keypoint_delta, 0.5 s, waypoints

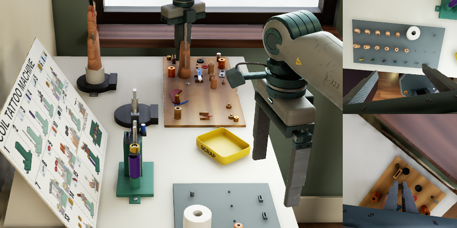R 43 727 1606, 0 100 0, 86 0 52, 11. L 188 589 805, 0 100 0, -26 0 97, 128. Base. Camera 767, 1 50 86, 100 -1 0

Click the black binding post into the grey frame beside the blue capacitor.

R445435424508501508493501493 L500500500500500500500501500 B500500500
